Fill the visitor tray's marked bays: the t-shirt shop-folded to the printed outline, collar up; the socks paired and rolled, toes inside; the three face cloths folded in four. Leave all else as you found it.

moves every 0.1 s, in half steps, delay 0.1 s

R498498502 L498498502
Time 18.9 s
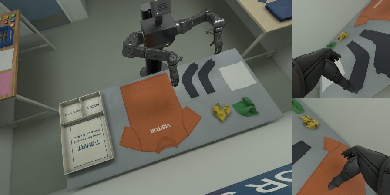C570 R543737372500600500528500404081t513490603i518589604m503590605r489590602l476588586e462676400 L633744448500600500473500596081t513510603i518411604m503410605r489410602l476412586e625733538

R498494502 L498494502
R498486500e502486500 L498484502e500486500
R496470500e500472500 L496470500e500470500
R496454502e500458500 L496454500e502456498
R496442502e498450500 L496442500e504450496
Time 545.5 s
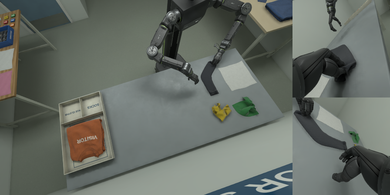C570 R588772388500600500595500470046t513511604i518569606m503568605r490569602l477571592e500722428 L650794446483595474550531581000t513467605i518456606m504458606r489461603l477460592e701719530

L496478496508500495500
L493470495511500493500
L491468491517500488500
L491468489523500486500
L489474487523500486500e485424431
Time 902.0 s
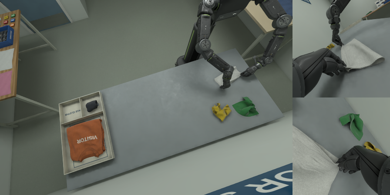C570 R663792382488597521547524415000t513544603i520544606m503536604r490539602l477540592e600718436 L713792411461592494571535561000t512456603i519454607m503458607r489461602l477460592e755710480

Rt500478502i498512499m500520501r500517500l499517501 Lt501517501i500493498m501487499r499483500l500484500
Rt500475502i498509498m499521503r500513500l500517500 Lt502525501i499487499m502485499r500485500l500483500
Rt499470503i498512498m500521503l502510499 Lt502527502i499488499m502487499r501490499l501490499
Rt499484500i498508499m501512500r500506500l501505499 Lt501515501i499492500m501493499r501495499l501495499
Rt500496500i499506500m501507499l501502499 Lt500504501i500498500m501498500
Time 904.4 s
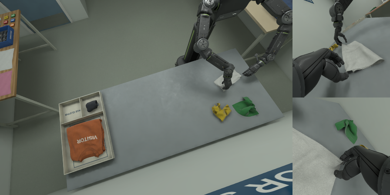C570 R663785380492599513548515414025t513520604i517557605m504558605r489559602l477561592e595715435 L715784410464593489567534566026t513480604i518442605m503441605r490442602l477440592e761703483

R475456511487498493500 L524440522495470488500
R467458515489496493500m500501500 L529442527495470488500
R462462518489496493500 L533444531495472488500
R456468522489498493500 L534448535495474490500
R456476524491498495500 L534456535495476490500
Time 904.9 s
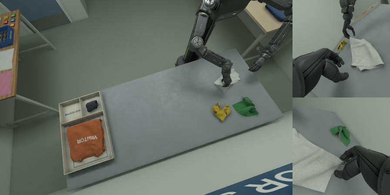C570 R658777381497600505550506414026t513520604i517558605m504558605r489559602l477561592e583711437 L720773414475594479555532577026t513480604i518442605m503441605r490442602l477440592e772694494

R460484524493498495500 L529466533495480492500
R468490519494498497500 L523474528497484494500
R479494514 L514486519498490496500
hold
hold
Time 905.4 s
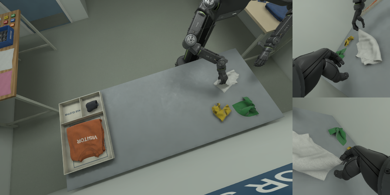C570 R650772386501600498551498414026t513520604i517558605m504559605r489559602l477561592e572710441 L727764421485595473544531584026t513480604i518442605m503441605r490442602l477440592e778691506

hold
L500498502
L498498502t499498500i500501500m500502500r500501500l500501500
L492502497502496500500t500494499i500503499
L485510489504492500500t500499500i500501500
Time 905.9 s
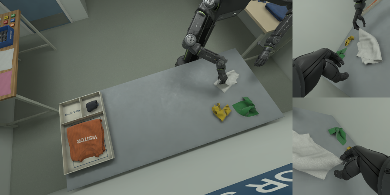C570 R649772386501600498551498414026t513520604i517558605m504559605r489559602l477561592e572710441 L728764421485595472543531585024t513479604i518442605m503442605r490442602l477440592e779692506

L476516478508486497500t500494499i500503500m500502500
L467520471508484497500t501487496i500507498m500504498
L460524466510480497500t500499500i500500501m500501500
L458528464512478497500t500505502i500497501m500499501
L456528460512476497500m500497501
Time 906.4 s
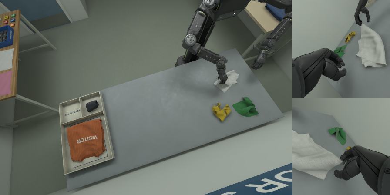C570 R649772386501600498552498414026t513520604i517558605m504559605r489559602l477561592e572710441 L722769415490597477534525591012t513470602i518447605m503446605r490443602l477441592e775695499

L456530460512476495500
L454528458512474495500t500502500m500499500
L456530458512474495500
L456528460512476497500
L456528458512476497500
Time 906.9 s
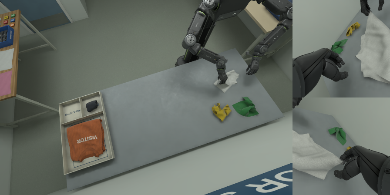C570 R649772386501600498551498414026t513520604i517558605m504559605r489559602l477561592e572710441 L713775407496599484518516597022t513478605i518443606m503443605r490443602l477441592e765700485

L452528459512476497500
L449526455514478499500
L449524451514478499500
L449524451514478501500
L454528456512478501500e407518453
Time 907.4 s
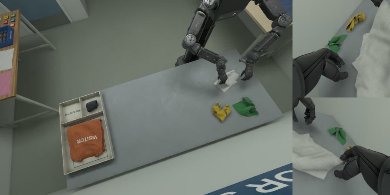C570 R649772386501600498551498414026t513520604i517558605m504559605r489559602l477561592e572710441 L702782395499600496499504600022t513478604i518443606m503443605r490443602l477441592e749704473

L460530464512480501500e412520464
L474534476510484499500
L485536489508490499500
L494536499
L500532500502498500500
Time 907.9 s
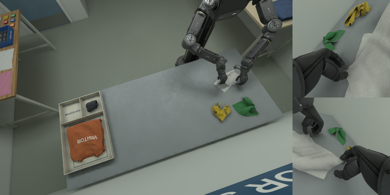C570 R649772386501600498552498414026t513520604i517558605m504559605r489559602l477561592e572710441 L695789389499600504487496599022t513478604i518443606m503443605r490443602l477441592e732709466

L502522502
hold
hold
hold
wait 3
L502498504
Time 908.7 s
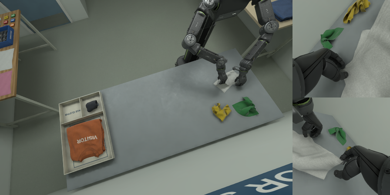C570 R649772386501600498552498414026t513520604i517558605m504559605r489559602l477561592e572710441 L695794389499600505486495599022t513478604i518443606m503443605r490443602l477441592e729712466

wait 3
Rt500502500i500497500m500497500r500497500l500497500 Lt500497500i500504500m500503500r500502500l500503500
Rt500504500i500495500m500495500r500495500l500495500 Lt500495500i500506500m500505500r500504500l500505500
Ri500495500r500495500l500495500 Li500506500m500506500l500505500
Rt500503500i500494500m500495500r500494500l500495500 Lt500496500i500506500m500506500r500504500l500505500
Rt500503500i500494500m500495500r500495500l500495500 Lt500496500i500506500m500506500r500504500l500505500
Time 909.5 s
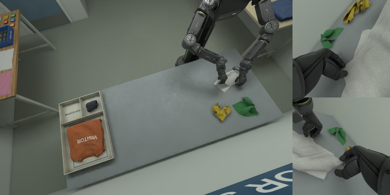C570 R649772386501600498552498414018t513523604i517554605m504554605r489554602l477556592e572710441 L695794389499600505486495599012t513474604i518449606m503448606r490446602l477446592e729712466

Rt500503500i500494500m500495500r500494500l500495500 Lt500496500i500506500m500506500r500504500l500505500
Rt500503500i500494500m500495500r500494500l500495500 Lt500496500i500507500m500506500r500504500l500505500
Rt500503500i500494500m500495500r500494500l500495500 Lt500496500i500507499m500506500r500504500l500505500
Rt500504500i500494499m500495500r500494500l500495500 Lt500495500i500507498m500506499r500504500l500505500
Rt500504500i500493499m500495500r500494500l500495500 Lt500494500m500506499r500504500l500505500
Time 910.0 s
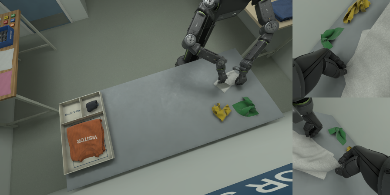C570 R649772386501600498552498414007t513527604i517546606m504547605r489546603l476549592e572710441 L695794389499600505486495599001t513470605i518456606m503456606r490452602l476452592e729712466

Rt500504500i500494498m500495500r500494500l501495500 Lt500493499r500504500l500505500
Rt500504500i500496499m500495500l501495500 Lt500493498i499504499m500502499r500508500l501505500
Rt500505500m500495500l501495500 Lt501487496i499507498m501504498
Rt500506500i500497499 Lt502483494i499509496m501505497
Rt500507500l500498500
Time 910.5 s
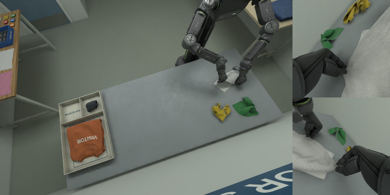C570 R649772386501600498552498414000t513530605i518542605m503540606r489539603l477541592e572710441 L695794389499600505486495599000t512469606i518458605m503459606r490461602l477460592e729712466

Rt500508499 Lm500505498
Rt500508498i499497499m500497499 Lt502482494i498507497
Rt501512496i499493498m500496498 Lm500505498
Rt501516494i498491497m501495497 Lm501505498
Ri499491496
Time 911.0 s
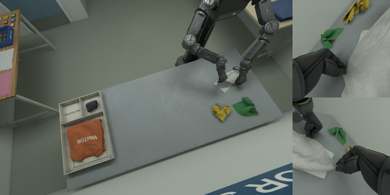C570 R649772386501600498552498414000t513532606i518542606m503539606r489538603l477540592e572710441 L695794389499600505486495599000t511469606i517460605m503460606r490462602l477460592e729712466

Rt501516494
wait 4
R502498502
hold
hold
hold
L502492504
R502496502 L505484506498500500500
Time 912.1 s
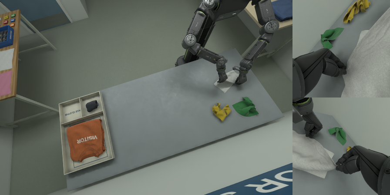C570 R649772386501600498552498414000t513534605i519543606m504539606r489538603l477540592e572710441 L695794389499600505486495599000t511469606i517460605m503460606r490462602l477460592e729712466

L507476507
R500494502498502500500 L509468509496500500500i500507497
R500494504 L511462511496500500500
R500494504498502498500 L511458511496500500500e530472501
L511460511496500498500m500505497e526472501
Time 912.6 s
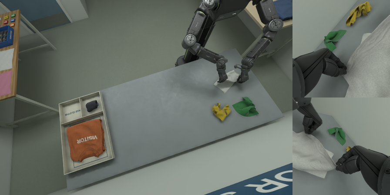C570 R649771386501600497551497414000t513534605i519543606m504539606r489538603l477540592e572710441 L697788390499600503486497599000t511469606i518462604m503460606r490462602l477460592e734709466

R500496502 L511462509496500498500e524476504
R500496502 L509468509e518480502
R500496502500502500500 L507476507498500500500
L505484506
hold
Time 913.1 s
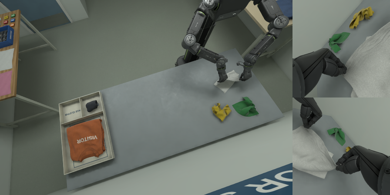C570 R649771386502600497550497414000t513534605i519543606m504539606r489538603l477540592e571710441 L699781391500600500486500599000t511467605i518464603m502460606r490462602l477460592e740704467

hold
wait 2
R502490502498500498500 L505488506498500500500
R502482502496502498500 L509476509494498501500
R504472502492502497500 L515460513492498499500
R506464501492504497500 L518450516490498499500
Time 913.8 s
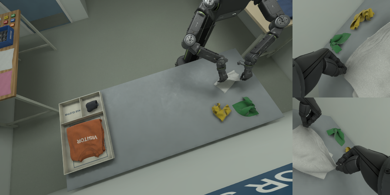C570 R649770386502600497550496413000t513534605i519543606m504539606r489538603l477540592e571710441 L699780392500600500486500599000t511467605i518464603m502460606r490462602l477460592e742702468

R508456499489504495500 L520438518488496497500
R508450499489504495500e496484496 L522432520488496497500
R508446499489504495500 L522428520488496497500e540462520
R510446501489506493500 L522426518488496499500e536462519
R510442501489506493500 L522428518486496499500e534462519
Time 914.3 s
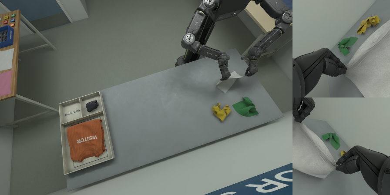C570 R651761385505599489547488412000t513534605i519543606m504539606r489538603l477540592e569707441 L704766395502599490484510598000t511467605i518464603m502460606r490462602l477460592e750696472

R510442503487506493500 L520428520486496497500
R510440503487504495500 L520426520486496497500
R510440503487504495500 L518426518486498497500
R510438503487504495500 L518426518486498497500
R510436503487504495500 L518426518485496495500
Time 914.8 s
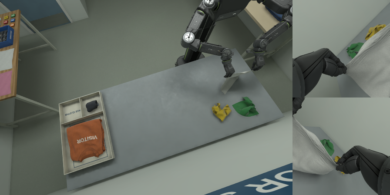C570 R653749385509598481543479412000t513534605i519543606m504539606r489538603l477540592e568705441 L707751398503598480481520596000t511467605i518464603m502459606r490462602l477460592e758689477

R510432503487504493500 L516426519485496495500e522468518
R513432505487504493500 L516426517485496495500e518466518
R511436505487504495500 L514430515486498497500e518466518
R511440505487504495500 L514438515488498497500
R508450503490504497500 L511448513490498497500
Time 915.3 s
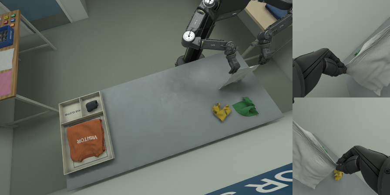C570 R656734385513595470538468414000t513534605i519543606m504539606r489538603l477540592e568702440 L711734401506595469480532593000t511467605i518464603m502459606r490462602l477460592e763682481

R506462503492502497500 L509460511492498497500
R504476502
R500488502 L504488504
hold
hold
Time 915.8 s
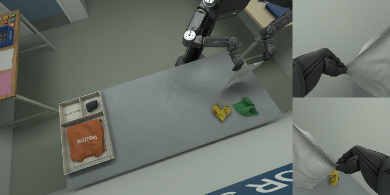C570 R658726385515593465536462415000t513534605i519543606m504539606r489538603l477540592e569700440 L712726403508593463480538590000t511467605i518464603m502459606r490462602l477460592e765679484

hold
hold
hold
hold
hold
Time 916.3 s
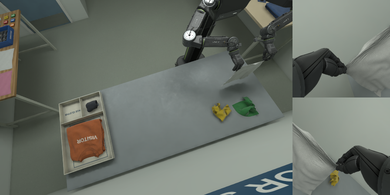C570 R658726385515592465536462415000t513534605i519543606m504539606r489538603l477540592e569700440 L712725403508593463480538590000t511467605i518464603m502459606r490462602l477460592e765679484

hold
hold
hold
hold
hold
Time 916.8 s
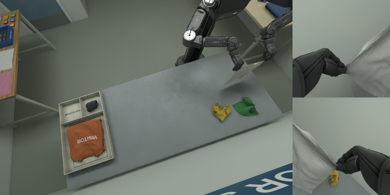C570 R658726385515592465536462415000t513534605i519543606m504539606r489538603l477540592e569700440 L712725403508593463480538590000t511467605i518464603m502459606r490462602l477460592e765679484

hold
hold
hold
hold
hold
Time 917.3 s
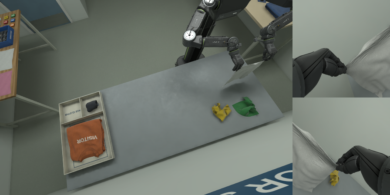C570 R658726385515592465536462415000t513534605i519543606m504539606r489538603l477540592e569700440 L712725403508593463480538590000t511467605i518464603m502459606r490462602l477460592e765679484

hold
hold
hold
R495500511 L499500510
R494500521 L496502520
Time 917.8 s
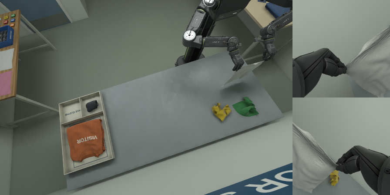C570 R658726385515592465536462415000t513534605i519543606m504539606r489538603l477540592e569700440 L712725403508593463480538590000t511467605i518464603m502459606r490462602l477460592e765679484

R489502533 L491502533500500500500
R488502543 L490504543
R487504552498498500500 L489504551498502500500
R485506556 L487506555
R484508558498498500500 L486508558e507504509
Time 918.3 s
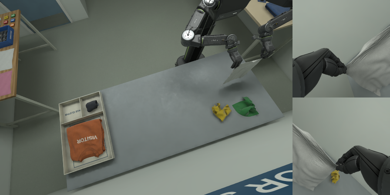C570 R657726392515592464536461415000t513534605i519543606m504539606r489538603l477540592e566701441 L710726409508592463480538590000t511467605i518464603m502459606r490462602l477460592e767679486

R482510560498496500500 L484510560498502498500e509504509
R478514562 L482514564498504498500e503500506
R478518564500496500500 L480518566e504490504
R481522556500496500500 L483522556500504500500e496476496
R488526537500496500500 L490526537500504500500e489474491
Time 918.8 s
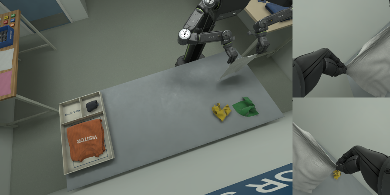C570 R653728405517592463538460417000t513534605i519543606m504539606r489538603l477540592e560702446 L706728422507591460482540590000t511467605i518464603m502459606r490462602l477460592e769680488

R497534506 L499534506502502500500e489478487
R506540479502500502500 L508540481504498500500e488494485
R512540463504502502500 L514540460506496499500e490504485
R514536454506502503500 L516536454e488512485
R515530452506502503500 L517530450506498501500e486508485
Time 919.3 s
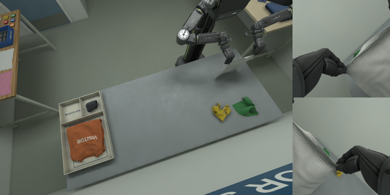C570 R652734406517592464539460417000t513534605i519543606m504539606r489538603l477540592e560705447 L706734424507592461483540590000t511467605i518464603m502459606r490462602l477460592e766677485

R515526450506502503500 L517528452506498501500
R515526450504504504500 L517526450508498501500
R515528450504504502500 L517528450508498501500
R515530450506502503500 L517528450506498501500
R515530450506502503500e532502481 L517530452506498501500
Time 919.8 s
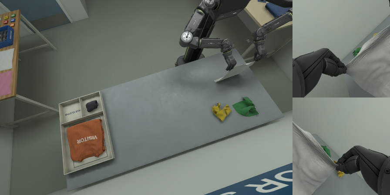C570 R656741395514594468538465414000t513534605i519543606m504539606r489538603l477540592e566707444 L710741412506594466481534592000t511467605i518464603m502459606r490462602l477460592e764678482

R515530452506502503500 L517532452506498501500
R513532452 L518532454506498501500
R514534454504502502500 L516534454506498501500
R512536457504502502500 L516536456
R512538459506500503500 L514540458504498500500
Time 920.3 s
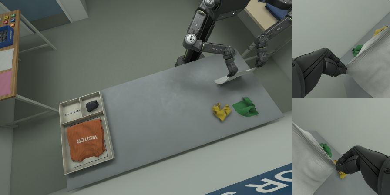C570 R660748384512595472538469413000t513534605i519543606m504539606r489538603l477540592e573708440 L713748401506595471479530593000t511467605i518464603m502459606r490462602l477460592e761682479

R512540461 L514542460504500500500
R510542461504500502500 L514544462506500501500
R510544463504500502500 L514544462506500501500
R511546465504500502500 L514544462
R511546465504500504500 L513544465504500500500
